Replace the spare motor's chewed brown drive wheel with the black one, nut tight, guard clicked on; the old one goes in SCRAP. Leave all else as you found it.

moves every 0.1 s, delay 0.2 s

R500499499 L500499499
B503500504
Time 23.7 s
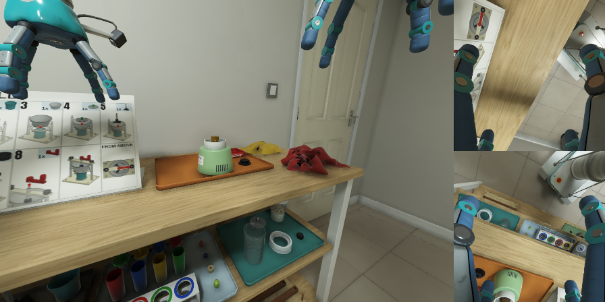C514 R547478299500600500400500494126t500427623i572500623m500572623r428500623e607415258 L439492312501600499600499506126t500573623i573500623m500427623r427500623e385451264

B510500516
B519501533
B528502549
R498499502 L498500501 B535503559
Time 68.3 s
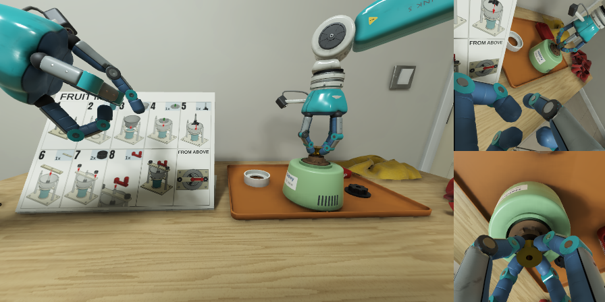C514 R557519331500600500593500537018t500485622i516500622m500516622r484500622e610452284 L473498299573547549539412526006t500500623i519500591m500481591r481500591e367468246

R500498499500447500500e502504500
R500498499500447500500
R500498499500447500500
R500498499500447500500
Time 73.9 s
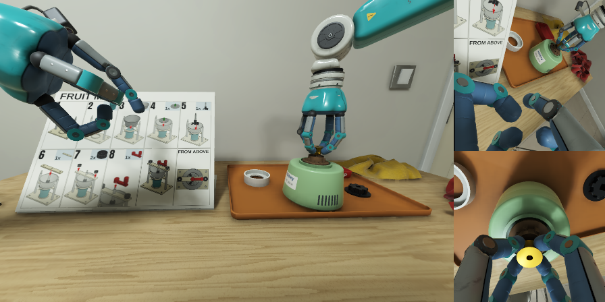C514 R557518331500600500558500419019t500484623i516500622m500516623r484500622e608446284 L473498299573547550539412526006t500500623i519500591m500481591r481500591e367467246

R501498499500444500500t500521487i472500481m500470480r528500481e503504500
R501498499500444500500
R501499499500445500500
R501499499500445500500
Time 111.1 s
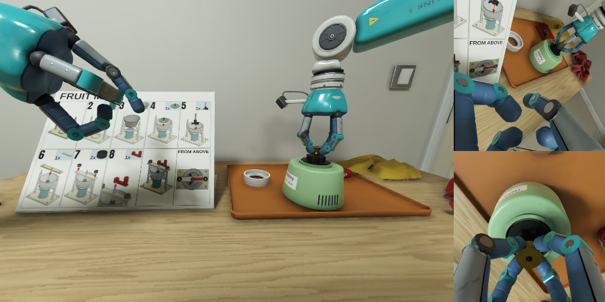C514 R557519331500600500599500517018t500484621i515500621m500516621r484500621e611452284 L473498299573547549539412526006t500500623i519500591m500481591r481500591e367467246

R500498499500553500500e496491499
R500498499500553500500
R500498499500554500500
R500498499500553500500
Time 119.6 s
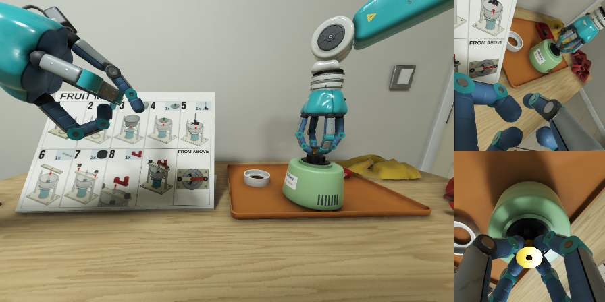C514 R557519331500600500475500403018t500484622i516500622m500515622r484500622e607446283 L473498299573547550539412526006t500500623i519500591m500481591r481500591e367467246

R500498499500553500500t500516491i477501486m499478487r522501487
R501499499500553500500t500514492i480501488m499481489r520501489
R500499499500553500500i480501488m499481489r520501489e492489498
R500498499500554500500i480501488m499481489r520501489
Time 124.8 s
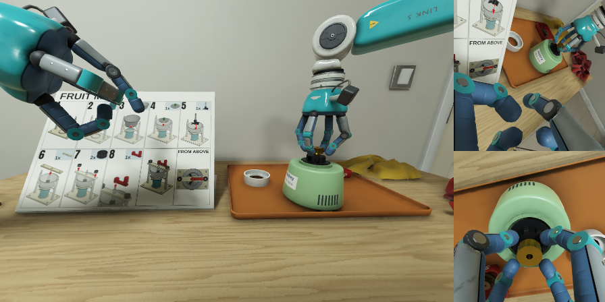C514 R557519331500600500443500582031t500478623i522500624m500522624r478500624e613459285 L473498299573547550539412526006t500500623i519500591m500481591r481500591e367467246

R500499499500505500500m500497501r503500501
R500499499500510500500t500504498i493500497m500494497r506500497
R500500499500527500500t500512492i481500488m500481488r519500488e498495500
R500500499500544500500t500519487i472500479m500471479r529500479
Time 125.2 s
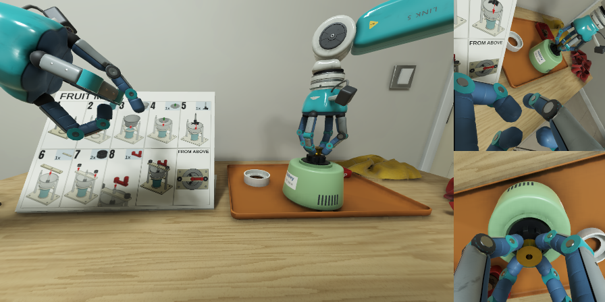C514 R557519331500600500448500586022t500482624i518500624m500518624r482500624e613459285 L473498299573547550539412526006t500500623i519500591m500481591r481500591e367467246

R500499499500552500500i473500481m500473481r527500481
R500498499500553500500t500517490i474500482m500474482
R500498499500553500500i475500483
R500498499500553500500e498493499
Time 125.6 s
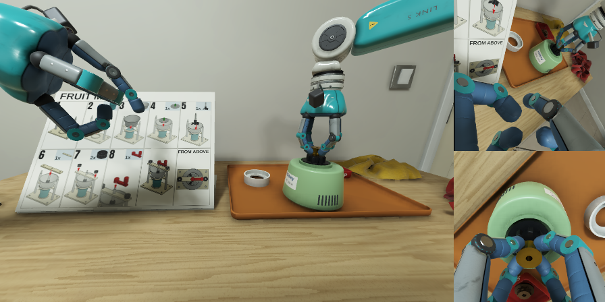C514 R557520331500600500500500600018t500484621i516500621m500515621r484500621e612458285 L473498299573547550539412526006t500500623i519500591m500481591r481500591e367467246

R500498499500553500500
R500498499500553500500
R500498499500553500500
R500498499500553499500e497492499
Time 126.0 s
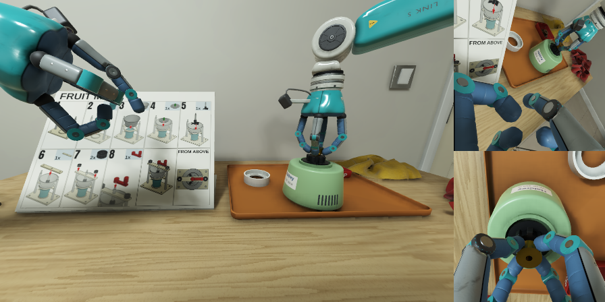C514 R557520331500600500572500570018t500484621i516500621m500515621r484500621e611455285 L473498299573547550539412526006t500500623i519500591m500481591r481500591e367467246

R500498499500553499500
R500498499500553500500
R500498499500553500500
R500498499500554500500e497493499
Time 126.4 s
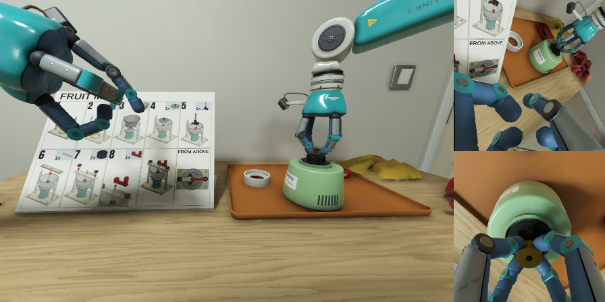C514 R557520331500600500599500488018t500484621i516500621m500515621r484500621e610452284 L473498299573547550539412526006t500500623i519500591m500481591r481500591e367467246

R500498499500554500500
R500498499500553499500
R500498499500553499500
R500498499501553500500e496490498
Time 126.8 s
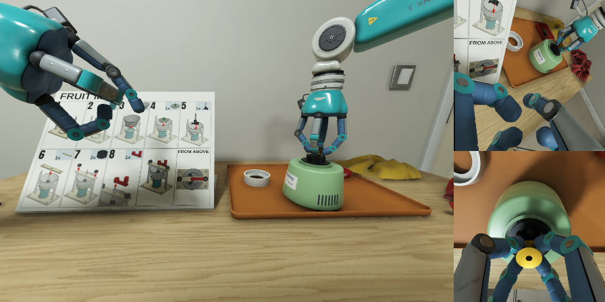C514 R557520331500600500568500426018t500484621i516500621m500515621r484500621e610450284 L473498299573547550539412526006t500500623i519500591m500481591r481500591e367467246

R500498499500553500500
R500498500500553500500
R500498500500553500500
R500498499500553500500
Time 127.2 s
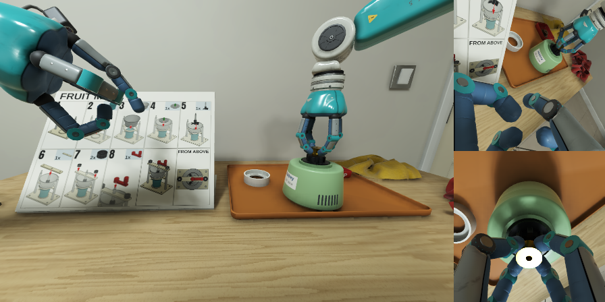C514 R557520331500600500495500400018t500484621i516500621m500515621r484500621e608447284 L473498299573547550539412526006t500500623i519500591m500481591r481500591e367467246

R500498500500553500500e493490499
R500498499500554499500
R500498499500553499500
R500498499500553500500
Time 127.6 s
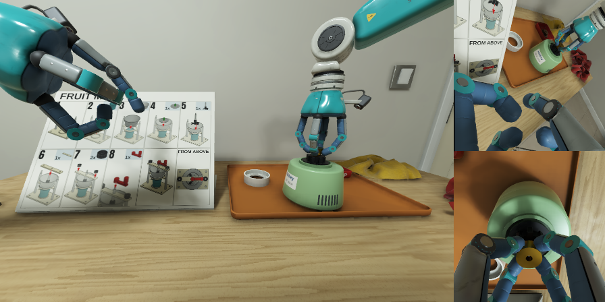C514 R557520331500600500425500434018t500484621i516500621m500515621r484500621e606443283 L473498299573547550539412526006t500500623i519500591m500481591r481500591e367467246

R501498499500553500500
R501498499500550500500
R500498499500531500500
R500498499500511500500
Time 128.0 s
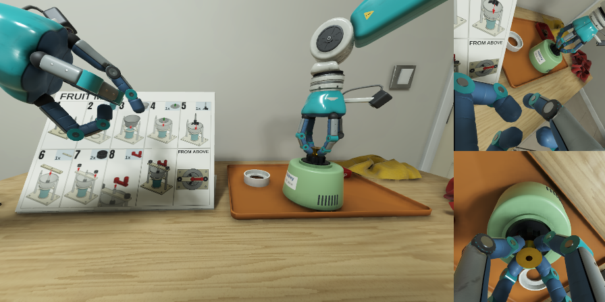C514 R557520331500600500400500508018t500484621i516500621m500515621r484500621e603440282 L473498299573547550539412526006t500500623i519500591m500481591r481500591e367467246

hold
hold
R501497499500499500500t500513493i480500488m499480488r521500488
R501496499500498500500t500504498i493500497m500493497r508500497
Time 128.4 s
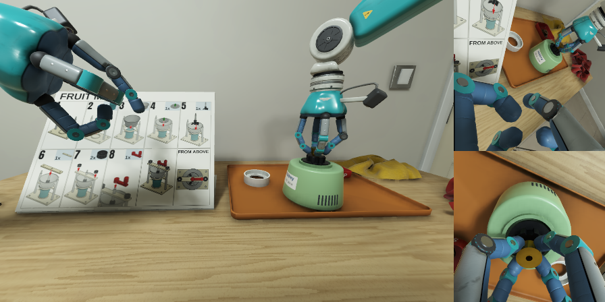C514 R557520331500600500406500535018t500484621i516500621m500515621r484500621e602439282 L473498299573547550539412526006t500500623i519500591m500481591r481500591e367467246

R501497499500498500500t500499500i501500500m500501500r499500500
R500497499500494500500t500498500i502500500m500502500r498500500
R500497499500477500500t500497500i503500500m500503500r497500500
R500498499500459500500t500497500r497500500
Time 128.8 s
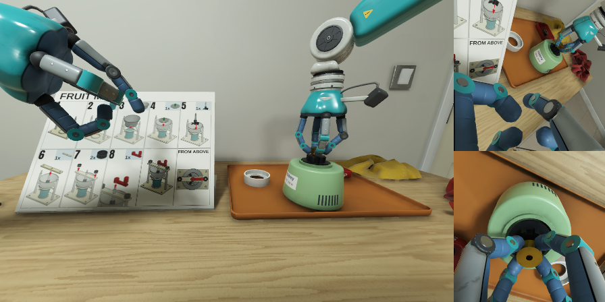C514 R557520331500600500406500533020t500483622i517500622m500517622r483500622e602439282 L473498299573547550539412526006t500500623i519500591m500481591r481500591e367467246

R500499499500451500500t500497500i502500500m500502500e505506501
R500499499500450500500t500499500
R500498499500450501500t500498500i503500500m500503500r497500500
R501499499500450501500t500498501i504500501m500504501r497500501
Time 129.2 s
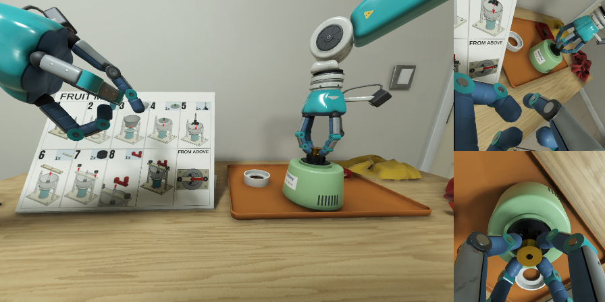C514 R557519331500600500404500473027t500479622i520500622m500520622r480500622e605442283 L473498299573547550539412526006t500500623i519500591m500481591r481500591e367467246

R500499499500450500500t500497501m500504501r496500501
R499499499501450500500i503500501
R500498499500450500500e503505500
R501499499500450500500m500501500
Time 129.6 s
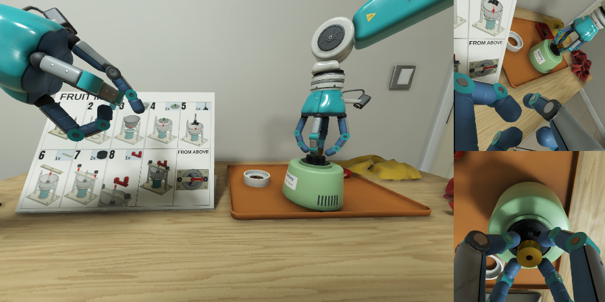C514 R557519331500600500440500420032t500477622i523500623m500523623r477500623e607445283 L473498299573547550539412526006t500500623i519500591m500481591r481500591e367468246

R500498500500449500500t500499500
R500498499500449501500
R500499499500450501500
R500499499500450500500e502504501
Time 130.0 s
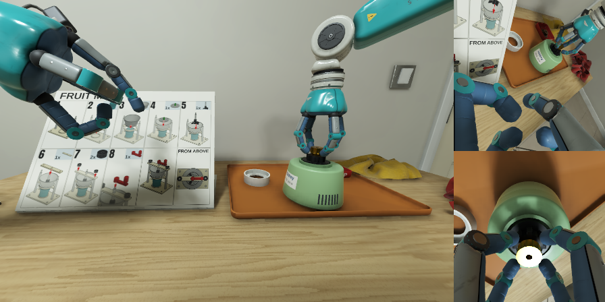C514 R557519331500600500512500401035t500476623i524500623m500524623r475500623e608447284 L473497299573547550539412526006t500500623i519500591m500481591r481500591e367467246

R500499499501450500500
R500498499501450500500
R501499499500450500500
R500498500500450500500
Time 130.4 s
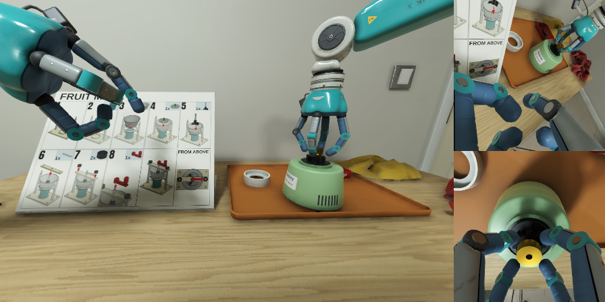C514 R557519331500600500577500436036t500475623i525500623m500525623r475500623e610450284 L473498299573547550539412526006t500500623i519500591m500481591r481500591e367467246

R499499500500450500500
R500499499500453500500e500503501
R500499499500470500500
R500498499
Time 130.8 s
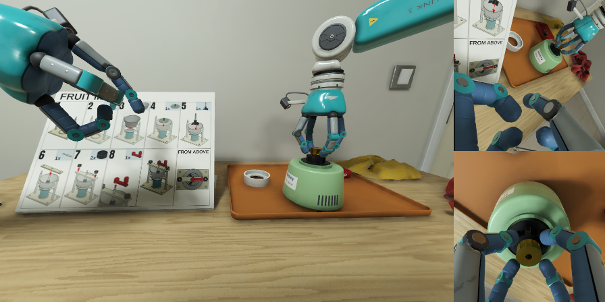C514 R557519331500600500600500506036t500475623i525500623m500525623r475500623e611454285 L473498299573547550539412526006t500500623i519500591m500481591r481500591e367468246

hold
hold
Rt500507500i492500500m500492500r508500500
Rt500511500i489500500m500489500r511500500
R500499499500501500500t500507501i494500500m500494500r506500500
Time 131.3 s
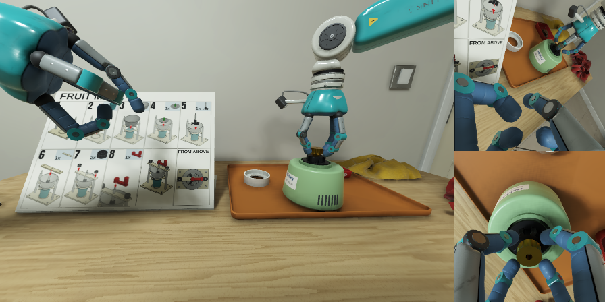C514 R557519331500600500595500532036t500475623i525500623m500525623r475500623e611453285 L473498299573547550539412526006t500500623i519500591m500481591r481500591e367467246

Rt500508497i486500494m500486494r514500494
R500499499500501500500t500519488i471500481m500472482r528500481
R500500499500502500500t500529478i460500465m500461466r539500465
R500501499500504500500t500529477i460500463m500461464r540500463
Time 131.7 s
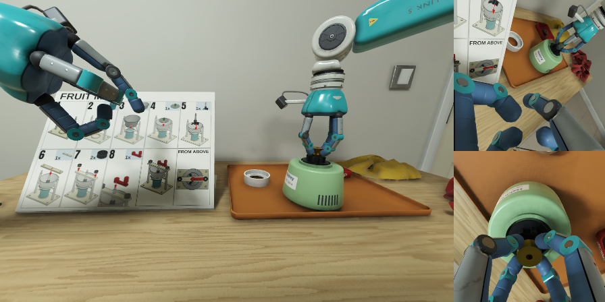C514 R557519331500600500595500531021t500483623i517500623m500517623r483500623e611453285 L473498299573547550539412526006t500500623i519500591m500481591r481500591e367467246

R500503499500510500500r539500464
R500503499500526500500r539500465
R500503499500542500500
R500504499499550500500
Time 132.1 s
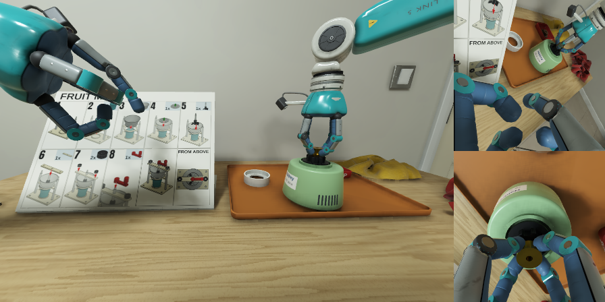C514 R557520331500600500597500523017t500485621i515500622m500515622r485500621e611454285 L473498299573547550539412526006t500500623i519500591m500481591r481500591e367467246

R500504499499551500500e497495500
R500504499500551500500e496494500
R500505499500551500500e497496500
R500505499499551500500e497496500
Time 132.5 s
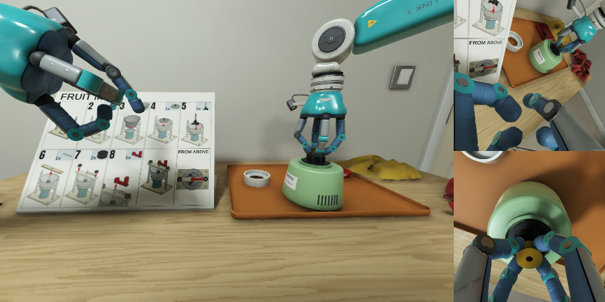C514 R557520331500600500586500449017t500485621i515500622m500515621r485500621e610451284 L473498299573547550539412526006t500500623i519500591m500481591r481500591e367468246

R500506499499551500500
R500506499499551500500
R500506499499550500500
R500507499499544499500
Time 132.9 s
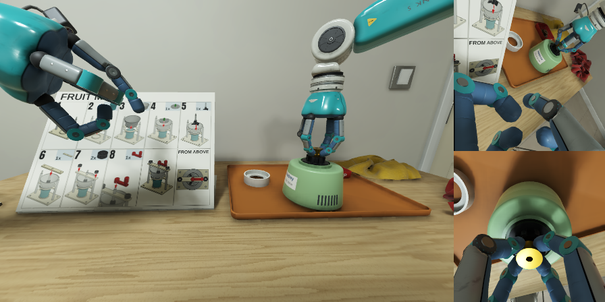C514 R557520331500600501536501407017t500485621i515500622m500515621r485500621e609449284 L473498299573547550539412526006t500500623i519500591m500481591r481500591e367467246

R500507499500536499500
R500506499500529500500
R500506499499523500500e497497500
R500507499499519500500e496498501
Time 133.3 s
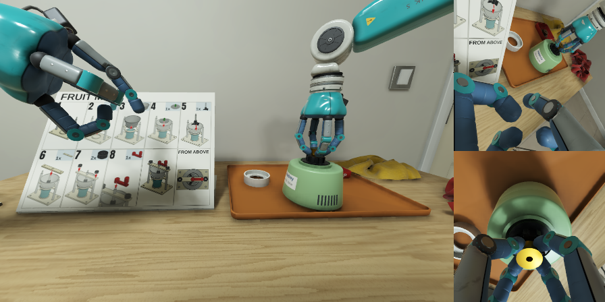C514 R557520331500600501467501406017t500485621i515500622m500515621r485500621e608447284 L473498299573547550539412526006t500500623i519500591m500481591r481500591e367468247

R500506499499516500500e497499501
R500506499499514500500
R500507499499514500500
R500507499500515500500
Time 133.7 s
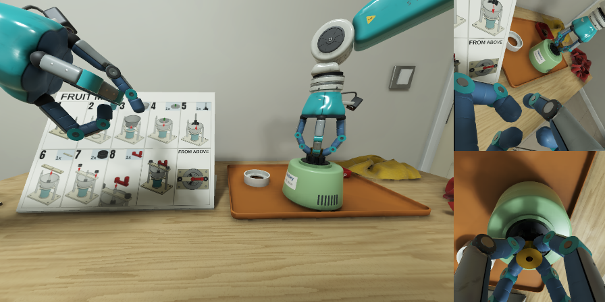C514 R557520331500600501446500416017t500485621i515500622m500515621r485500621e607445284 L473498299573547550539412526006t500500623i519500591m500481591r481500591e367467247

R500506499499515500500
R500506499499511500500
R500507499499507500500
R500507499500506500500
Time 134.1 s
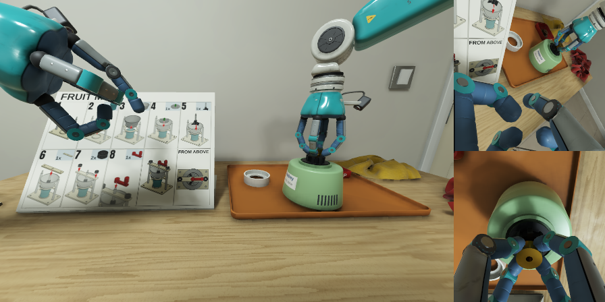C514 R557520331500600501430500429017t500485621i515500622m500515621r485500621e606444284 L473498299573547550539412526006t500500623i519500591m500481591r481500591e367467247

R500507499499506500500
R500506499499506500500
R500507499499506499500
R500507499499506499500
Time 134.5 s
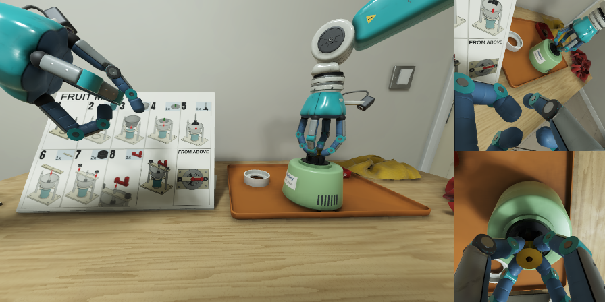C514 R557520331499600501424500435017t500485621i515500622m500515621r485500621e606444284 L473498299573547550539412526006t500500623i519500591m500481591r481500591e367467247

R500506499499506500500
R500499500500499500500m500462466r538500466
hold
hold
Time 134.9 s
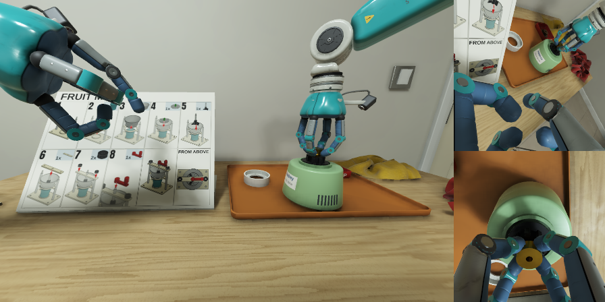C514 R557520331500600500420500440017t500485621i515500622m500515621r485500621e606444284 L473498299573547550539412526006t500500623i519500591m500481591r481500591e367467246

hold
hold
R500500500500501500500t500517490i474500484m500475485r525500485
R500500500500500501500t500502499i497500499m500497499r503500499
R500499500500499501500t500499500i501500500m500501500r499500500
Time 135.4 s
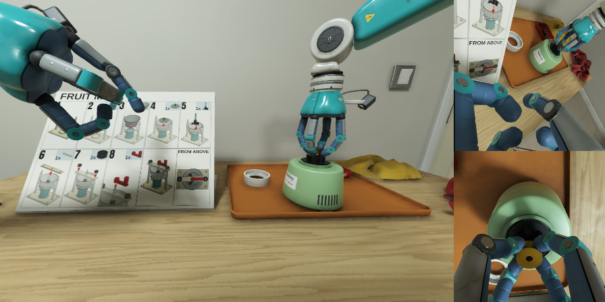C514 R557520331500600500422500437017t500485621i515500622m500515621r485500621e606444283 L473498299573547550539412526006t500500623i519500591m500481591r481500591e367467246

Rt500498500i502500500m500502500r498500500
R500499500500499500500t500497499i502500499m500503499r497500499
R500497500t500492500i508500500m500507500r492500500
R500490500t500482501i519500500m500519500r482500501
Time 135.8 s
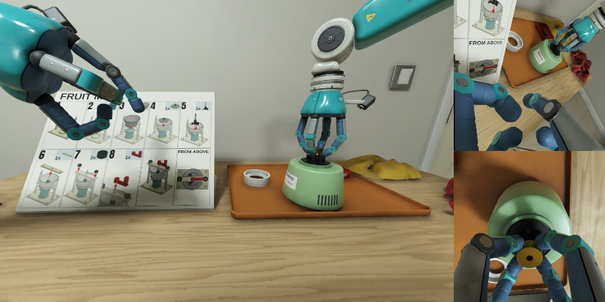C514 R557520331499600500423500436022t500482622i518500623m500518622r483500622e606444283 L473498299573547550539412526006t500500623i519500591m500481591r481500591e367467246

R499482500t500476502i526500500m500525501r476500501
R493482504t500472501i528500500m500529501r472500501
R487486510t500479500i522500500m500522500r477500500
R478492517t500487500m500514500
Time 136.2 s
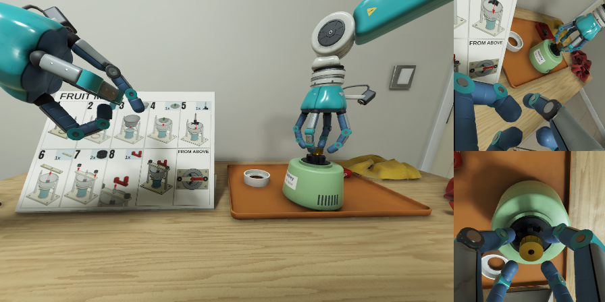C514 R556516331499600500424500435052t500467623i533500623m500532623r469500623e606443282 L473498299573547550539412526006t500500623i519500591m500481591r481500591e367467246

R472497522t500495500
R467500525
R465504527
R468514525
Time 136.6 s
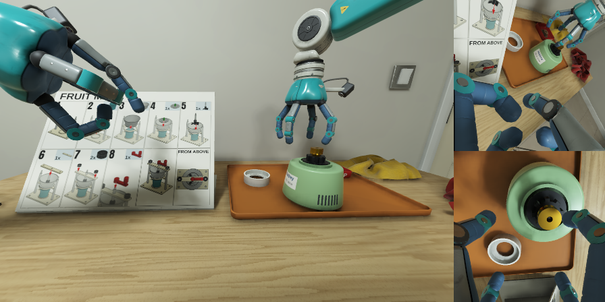C514 R548513338499600500424500435094t500446623i553500623m500553623r447500623e597444287 L473498299573547550539412526006t500500623i519500591m500481591r481500591e367467246

R473523521
R480533516
R485538511
R489537508
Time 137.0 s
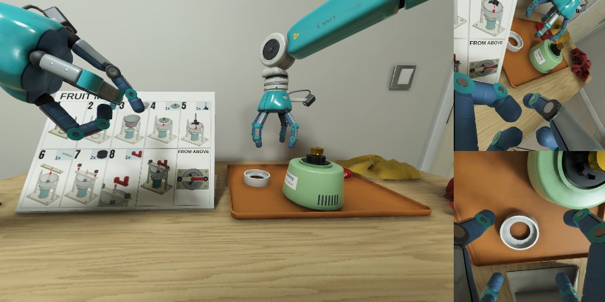C514 R534519349499600500424499435095t500446623i554500623m500554623r446500623e579453294 L473498299573547550539412526006t500500623i519500591m500481591r481500591e367467246

R492531506
R494522504
R496514502500501500500
hold
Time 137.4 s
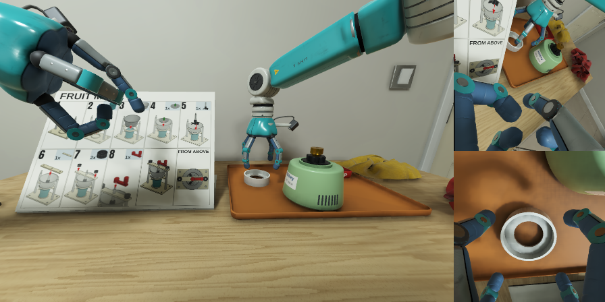C514 R528536354499600500424500435095t500446623i554500623m500554623r446500623e570467297 L473498299573547550539412526006t500500623i519500591m500481591r481500591e367467246

R500501499
hold
hold
R500506498
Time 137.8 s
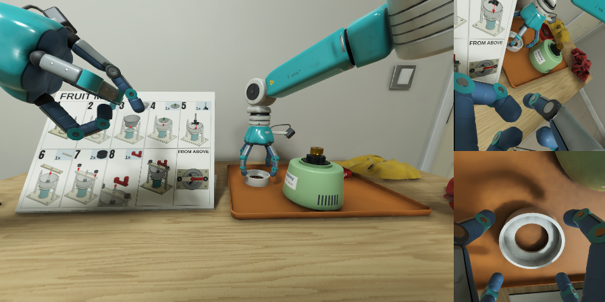C514 R527539355499600500423499436095t500446623i554500623m500554623r446500623e568468297 L473498299573547550539412526006t500500623i519500591m500481591r481500591e367467246

R500513498500500499500
R499514497
R499510498
R500506498
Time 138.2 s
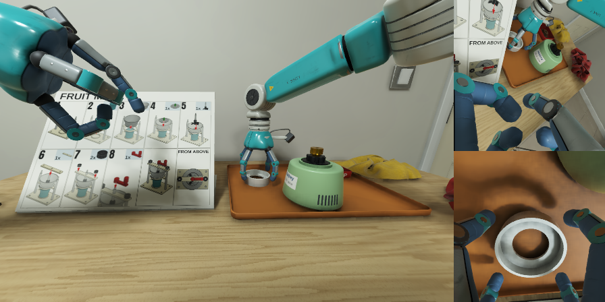C514 R527543354500600500423500436095t500446623i554500623m500554623r446500623e568470297 L473498299573547550539412526006t500500623i519500591m500481591r481500591e367467246

hold
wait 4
R500498500
hold
hold
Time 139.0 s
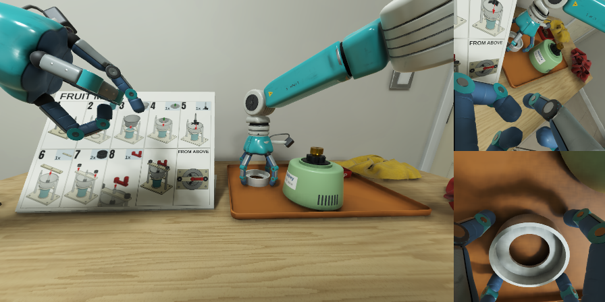C514 R527546354500600500423500436095t500446623i554500623m500554623r446500623e568472298 L473498299573547550539412526006t500500623i519500591m500481591r481500591e367467246

R500498499
hold
Rt500506500i495500500m500496500r505500500
Rt500514500i487500500m500488500r513500500
Rt500513500
Rt500508500i488500500m500488500r512500500
Rt500503500i495500500m500495500r505500500
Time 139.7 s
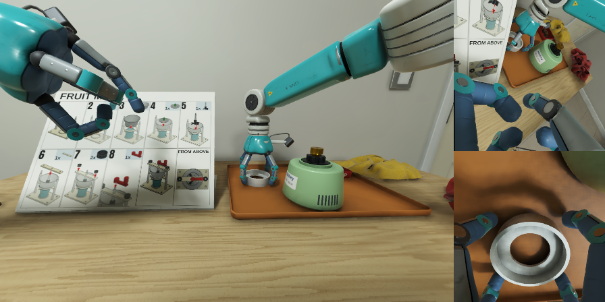C514 R527545354500600500423500436086t500451623i550500623m500551623r450500623e568472298 L473498299573547550539412526006t500500623i519500591m500481591r481500591e367467246

Rt500496500i493500499m500493499r507500499
Rt500506499i480500496m500480496r520500496
Rt500516496i468500490m500468490r532500490
Rt500519496i465500489m500466489r535500489
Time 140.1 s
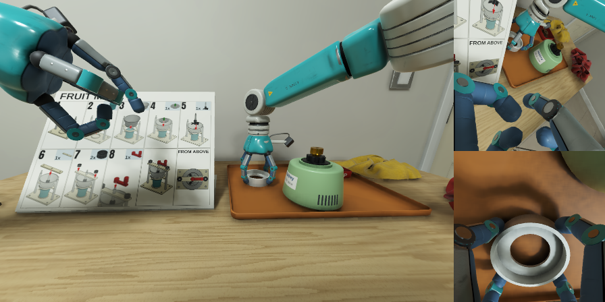C514 R527545354500600500423500436075t500456623i544500623m500544623r457500623e568472298 L473498299573547550539412526006t500500623i519500591m500481591r481500591e367467246

hold
hold
R500490499
R500480499
R503468497
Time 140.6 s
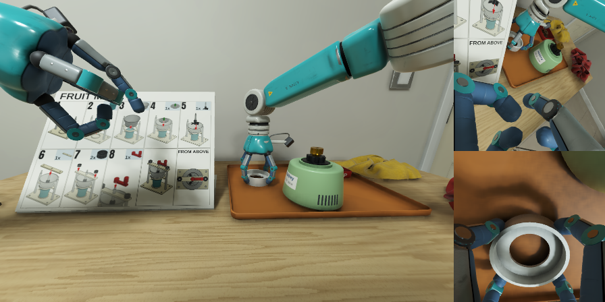C514 R527545354500600500423500436071t500458623i542500623m500542623r458500623e568472298 L473498299573547550539412526006t500500623i519500591m500481591r481500591e367467246

R506459494
R509454492
R511454491
R514457489
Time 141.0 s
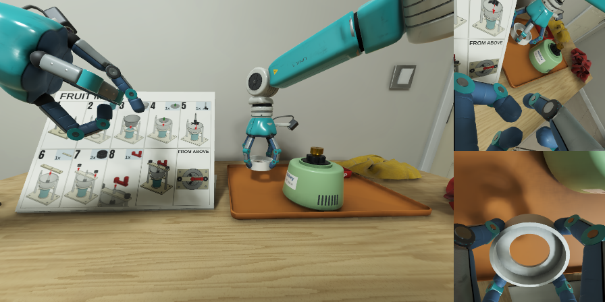C514 R530528352500600500423500436071t500458623i542500623m500542623r458500623e573460296 L473498299573547550539412526006t500500623i519500591m500481591r481500591e367467246

R517462486e521470490
R524471480
R529480476
R533489474
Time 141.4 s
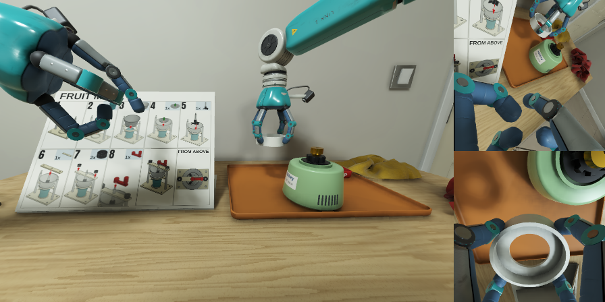C514 R536514347500600500423500436071t500458623i542500623m500542623r458500623e580450293 L473498299573547549539412526006t500500623i519500591m500481591r481500591e367467246

R534496474
R530500476
R524503479
R517504486
